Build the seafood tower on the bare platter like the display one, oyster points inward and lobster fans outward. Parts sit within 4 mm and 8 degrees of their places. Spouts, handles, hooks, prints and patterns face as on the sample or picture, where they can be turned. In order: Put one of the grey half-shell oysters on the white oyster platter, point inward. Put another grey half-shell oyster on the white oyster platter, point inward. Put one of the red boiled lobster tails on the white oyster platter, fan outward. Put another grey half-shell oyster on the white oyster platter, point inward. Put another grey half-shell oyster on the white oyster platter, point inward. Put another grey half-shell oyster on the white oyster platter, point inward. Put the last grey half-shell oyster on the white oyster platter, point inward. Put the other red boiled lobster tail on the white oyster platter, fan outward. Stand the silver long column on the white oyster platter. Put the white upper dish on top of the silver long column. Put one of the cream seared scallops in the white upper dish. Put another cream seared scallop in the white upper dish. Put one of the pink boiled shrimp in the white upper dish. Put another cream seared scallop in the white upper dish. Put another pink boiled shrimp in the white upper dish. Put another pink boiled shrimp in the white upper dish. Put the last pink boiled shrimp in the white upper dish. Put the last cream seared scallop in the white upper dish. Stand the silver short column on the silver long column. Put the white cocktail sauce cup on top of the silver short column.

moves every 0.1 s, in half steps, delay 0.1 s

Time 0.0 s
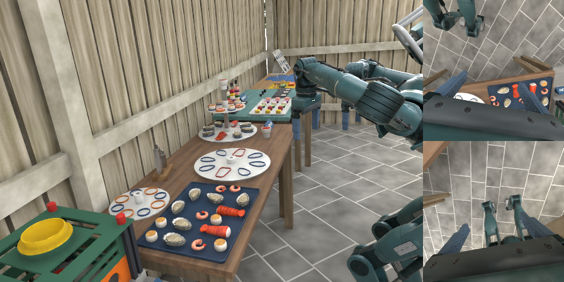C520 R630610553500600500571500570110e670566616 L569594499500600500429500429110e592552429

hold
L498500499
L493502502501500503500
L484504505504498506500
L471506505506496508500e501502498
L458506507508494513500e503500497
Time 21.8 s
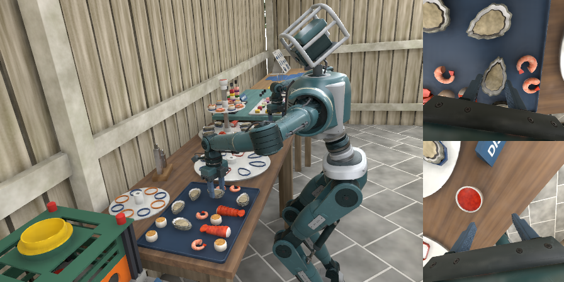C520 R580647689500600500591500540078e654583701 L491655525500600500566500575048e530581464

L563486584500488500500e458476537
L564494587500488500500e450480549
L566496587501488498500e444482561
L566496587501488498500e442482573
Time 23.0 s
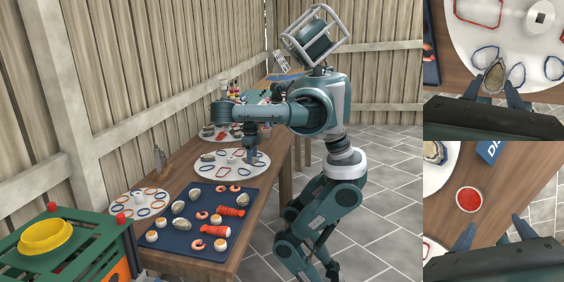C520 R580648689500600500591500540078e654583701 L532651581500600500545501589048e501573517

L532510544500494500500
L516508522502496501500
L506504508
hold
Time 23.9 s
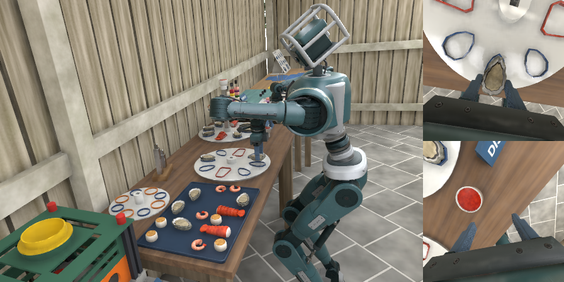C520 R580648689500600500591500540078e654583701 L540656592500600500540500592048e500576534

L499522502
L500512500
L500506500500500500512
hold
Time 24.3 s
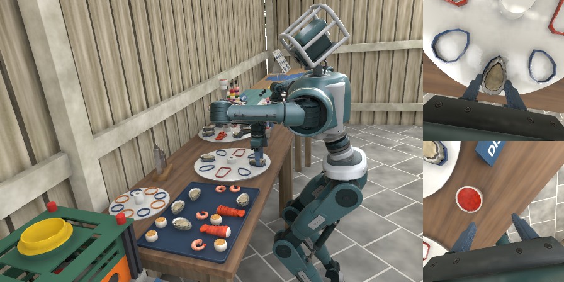C520 R580648689500600500591500540078e654583701 L540660593500600500540500592049e500579535

hold
hold
hold
hold
L501480498
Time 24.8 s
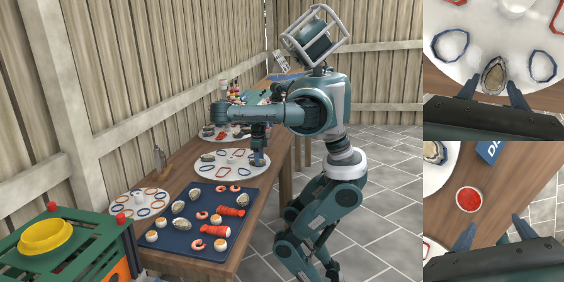C520 R580648689500600500591500540078e654583701 L540661593500600500540500592060e500579535

L497462491
L485456463
L472462434500498500496
L464476418e508478395
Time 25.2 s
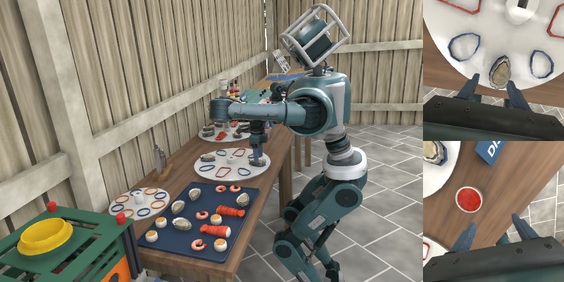C520 R580648689500600500591500540078e654583701 L537652585500600500539500592057e500573523

L462492411498498499496e515488387
L461500409e524498377
L460500406e538504374
L461500409500498500500e550508375
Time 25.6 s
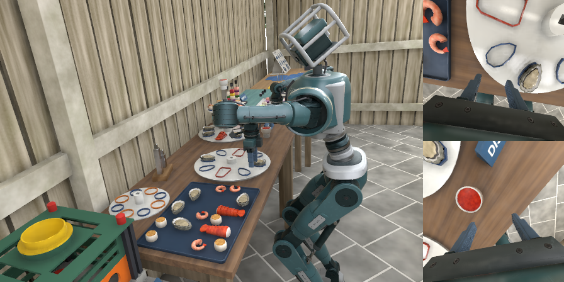C520 R580648689500600500591500540078e654583701 L529651567500600500539500592053e504572503

L461502409e561512379
L459502408
L459500408499498502500
L461502409
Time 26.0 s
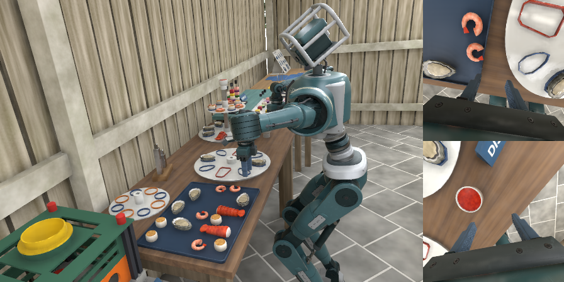C520 R580648689500600500591500540078e654583701 L519651544500600501537499593053e523577471

L461502409
L459502408498498499500
L459502408
L460502406499498502500
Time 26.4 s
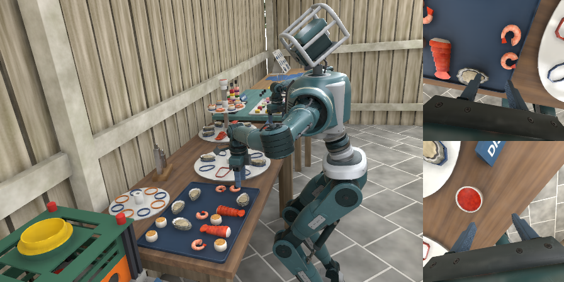C520 R580648689500600500591500540078e654583701 L511652523501600500536499593053e543584456

L461504407
L461506409e559528482
L461508413498498499500e544526487
L471510435
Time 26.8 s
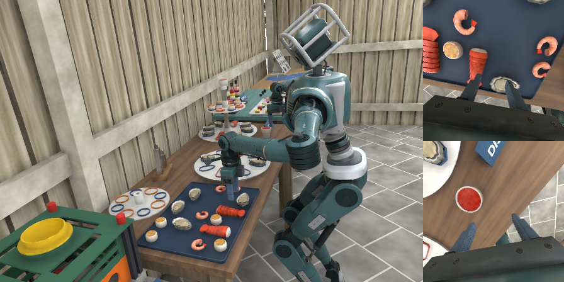C520 R580648689500600500591500540078e654583701 L503653505500600501535499594053e555589452

L481512456
L489508477
hold
L500500500499500502500
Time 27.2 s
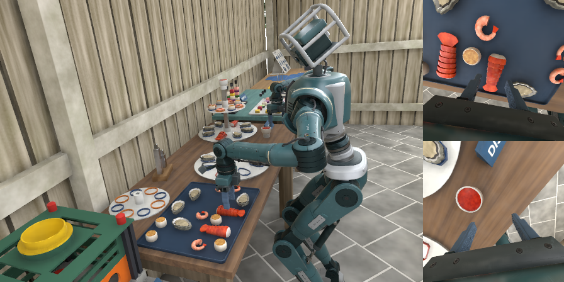C520 R580648689500600500591500540078e654583701 L500654496501600500535500594053e559591451

hold
hold
hold
L502522501
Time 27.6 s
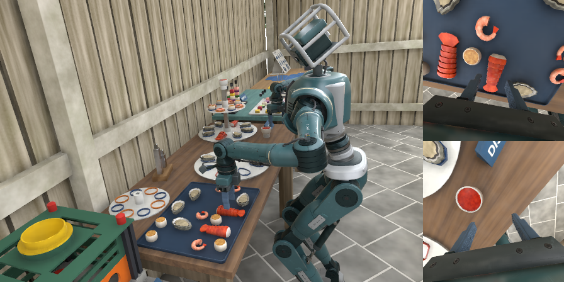C520 R580648689500600500591500540078e654583701 L500654496500600500535500594053e559591450

L502542501
L500544500
L500536500
L500520500
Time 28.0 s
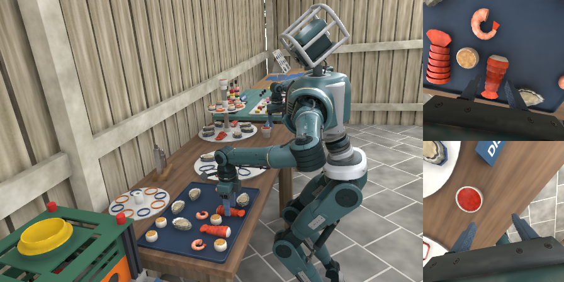C520 R580648689500600500591500540078e654583701 L500663497500600500535500594053e557590451

hold
hold
L499498502500500500483
hold
L500500500
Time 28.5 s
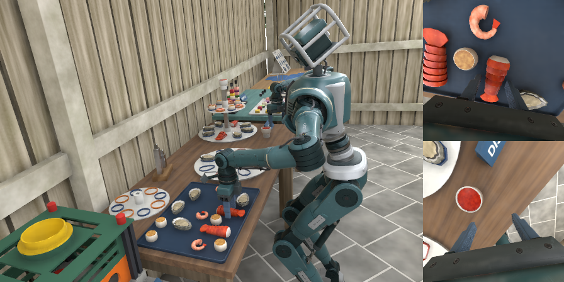C520 R580648689500600500591500540078e654583701 L500664497500600500535500594044e557590451

hold
hold
hold
L500482500500500500496
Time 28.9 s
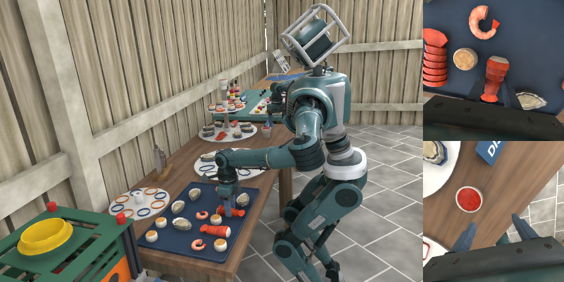C520 R580648689500600500591500540078e654583701 L500664497500600500535500594037e557590451

L499464504500502500500
L499456523500512500500
L498456544500524500500
L496470556500534500500
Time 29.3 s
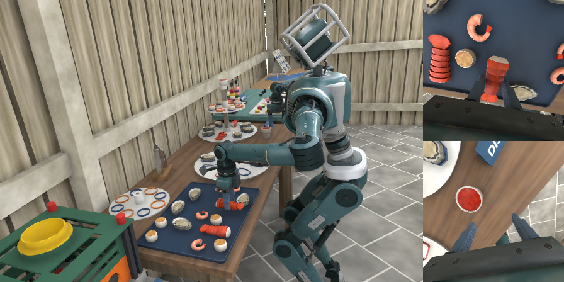C520 R580648689500600500591500540078e654583701 L500655501500600500543500590037e555589451

L496486562500538500500
L496496564500536500500
L497498565500536500500
L497498565500538500500
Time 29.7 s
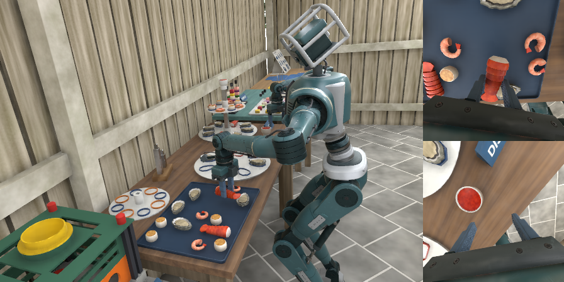C520 R580648689500600500591500540078e654583701 L499653514500600500564500577037e546586455

L496496564500538500500
L496498564500536500500
L496498564502536501500
L496496564502538501500e447478546
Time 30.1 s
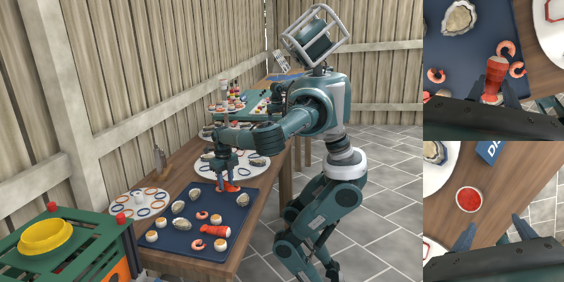C520 R580648689500600500591500540078e654583701 L498653530500600500586500552037e530581464

L496496562500538500500
L496496564500536500500
L496498564500536500500
L496498564500538500500
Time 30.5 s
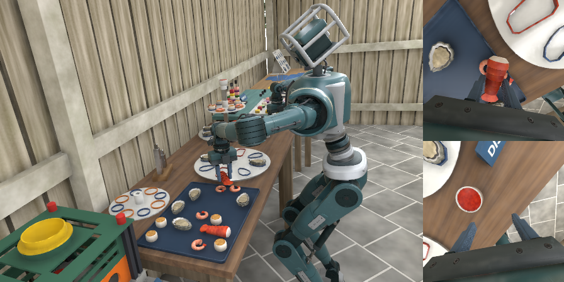C520 R580648689500600500591500540078e654583701 L497652544500600499597500525037e518577476

L496498564502538501500
L496498562502538501500
L496498562500536500500e466488558
L496500564500536500500e468486563
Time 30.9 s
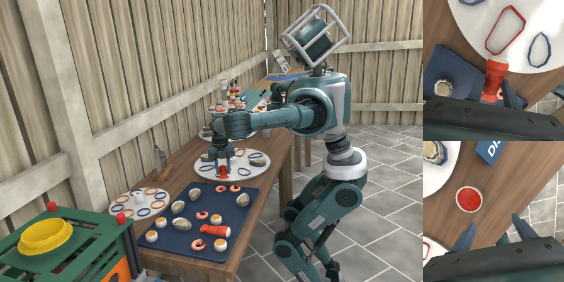C520 R580647689500600500591500540078e654583701 L496652557500600500600500499037e512576485

L496502564500538500500e472494560
L496502564500538500500
L497504560502534501500
L497506547502526501500
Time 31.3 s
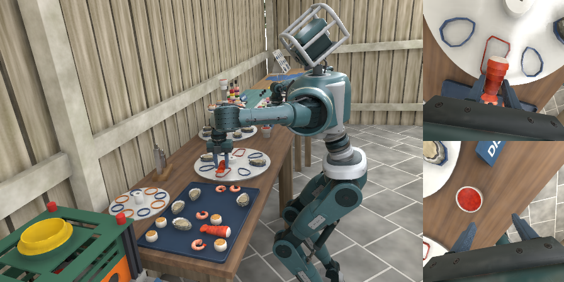C520 R580647689500600500591500540078e654583701 L495653571500600499596500471037e505574499

L497508533500520500500
L499506516500510500500
L500502506
hold
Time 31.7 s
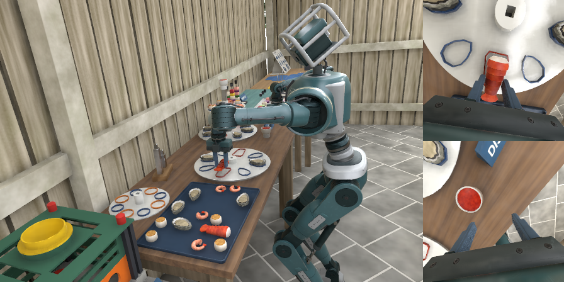C520 R580648689500600500591500540078e654583701 L494654578500600500592500460037e502575507

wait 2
L499518497
L497536495
L499536496
L501524498
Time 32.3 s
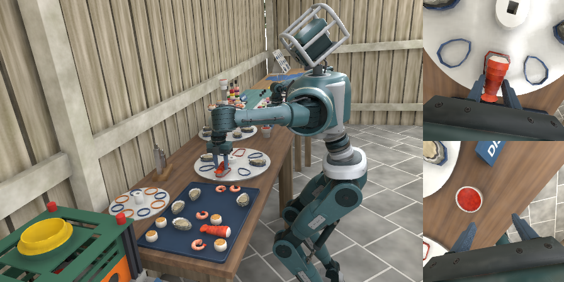C520 R580648689500600500591500540078e654583701 L494659577500600500592500460037e502578507

L500512500
L499504502500500500512
hold
L500500500
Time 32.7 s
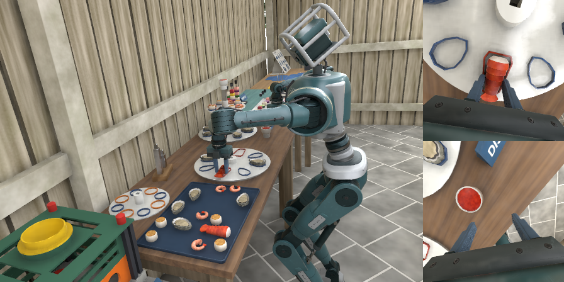C520 R580648689500600500591500540078e654583701 L494662577500600500592500460047e502579507

hold
hold
hold
L499480497
L493458489
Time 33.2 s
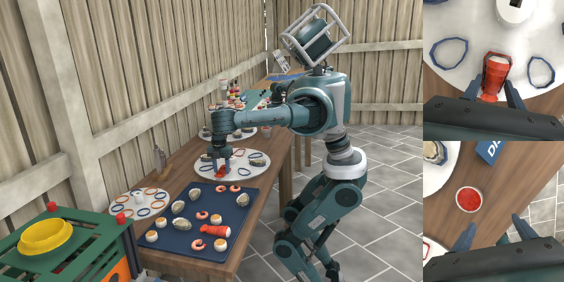C520 R580648689500600500591500540078e654583701 L494660577500600500592500460049e502578507

L476454465500494500500
L456464435500488500514e521478444
L444478420500486500500
L440490415500484500500
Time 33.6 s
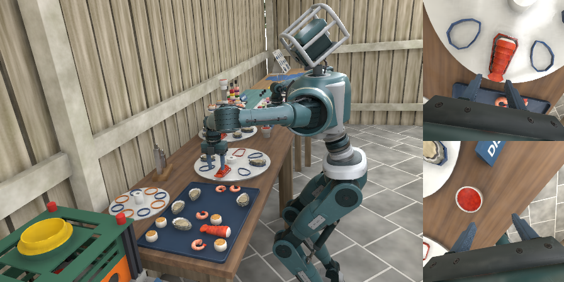C520 R580648689500600500591500540078e654583701 L486652564500600500594500467059e506574495

L441498413500484500500
L440502415500484500500
L440504415500484500500
L443506418500486500500
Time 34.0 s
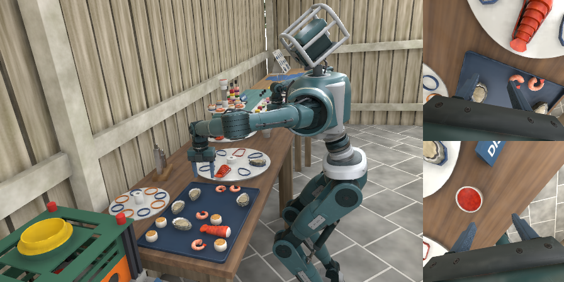C520 R580648689500600500591500540078e654583701 L472652545500600501598500479063e512577484

L456512437499490502500
L472516459497492501500
L485510480
L494502494
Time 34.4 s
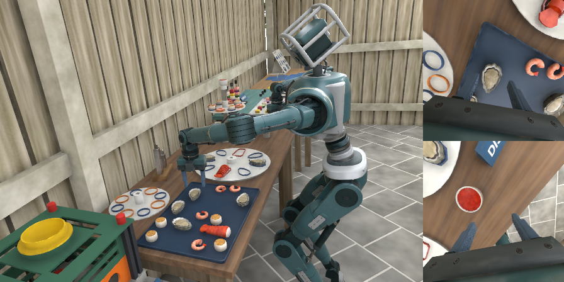C520 R580648689500600500592500540078e654583701 L466654535500600500599500485063e514579481

hold
hold
hold
L497520501e496498507
L496540501
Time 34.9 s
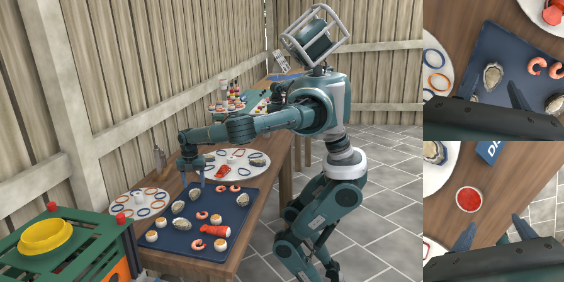C520 R580648689500600500591500540078e654583701 L465656534500600499599500485063e513578482

L497540501
L500532500
L500518500
hold
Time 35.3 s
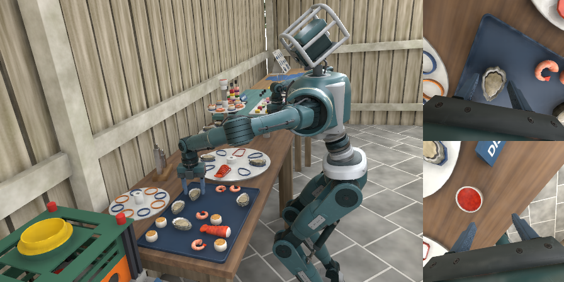C520 R580648689500600500591500540078e654583701 L465663534500600499599500485063e512580483

hold
L500500500502500501484
hold
hold
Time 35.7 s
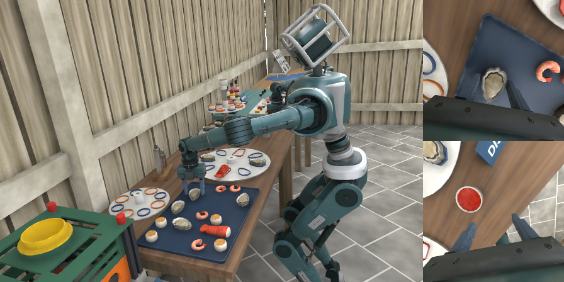C520 R580648689500600500591500540078e654583701 L465663535500600500599500485053e512581483

hold
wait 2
L503486505498498499496
L507472517
L514466547500494500505
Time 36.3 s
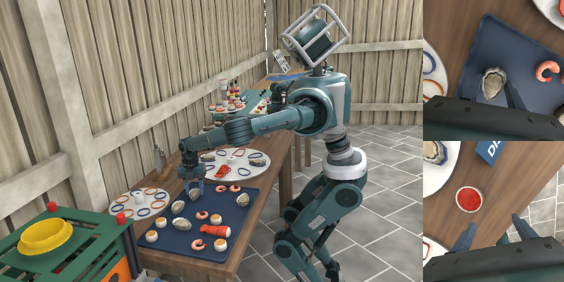C520 R580648689500600500591500540078e654583701 L465662535500600500599500485048e512580483

L520466572500490500500
L525472589500488500500
L527478596501486498500e472482558
L528486598501486498500
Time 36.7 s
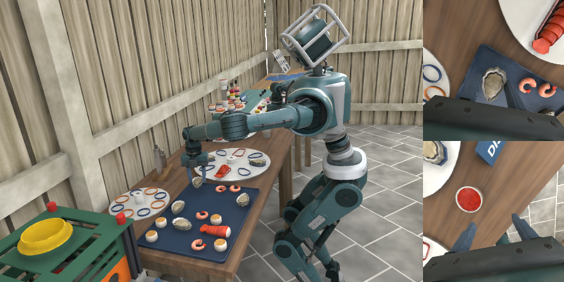C520 R580648689500600500592500540078e654583701 L470655552500600500600500493048e507577493

L528488600500486500500
L530492601500486500500
L530492601502486501500
L528496598502486501500
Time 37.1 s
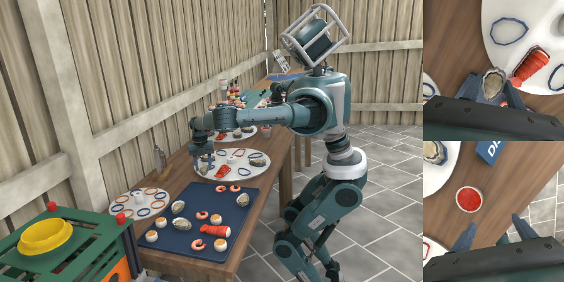C520 R580648689500600500591500540078e654583701 L476652574500600499600500504048e502575510

L528496600500486500500
L528496600500486500500e494498589
L530496601500486500500e500498589
L530498601502486501500e505502592
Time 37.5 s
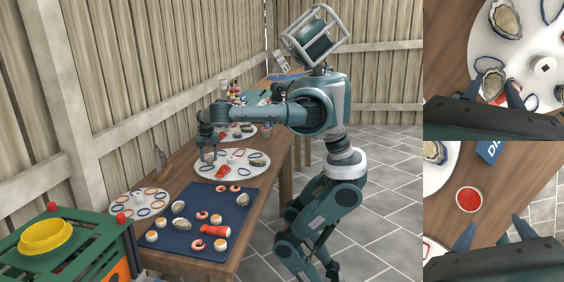C520 R580647689500600500591500540078e654583701 L482651597500600500599500515048e500575529

L528500600502484501500e511508594
L528500598500486500500e518508590
L528500600500486500500
L528500600502486501500
